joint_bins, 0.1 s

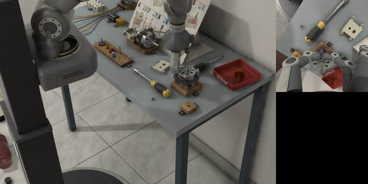R joints 27 42 29 121 -53 33 -22, 506 -9 99, 0 0 -100, 63 77 0, 4, tips 0 -16 159, 30 119 162, 0 11 160, -30 116 164. Torso joints 858. Camera -217 -1133 1046, 34 70 -62, 88 -47 -4

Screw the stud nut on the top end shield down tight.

121 126 120 127 141 125 162 0 128 130 127 128 129 127 128 128 128 128 128 128 128
